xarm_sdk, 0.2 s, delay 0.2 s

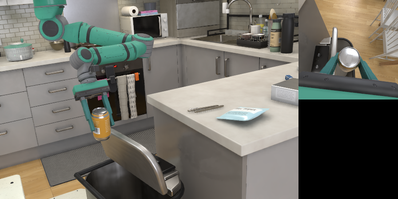R 79 -551 909, 2 -54 -84, -100 -3 0, 64. Camera -211 -1590 1341, 41 86 -31, 89 -45 -8
arm.set_servo_cartesian([78.9, -550.7, 908.8, -179.9, -32.7, -88.1])
arm.set_gripper_position(427)

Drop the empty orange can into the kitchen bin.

arm.set_servo_cartesian([77.5, -550.5, 894.5, -180.0, -32.7, -88.0])
arm.set_gripper_position(404)
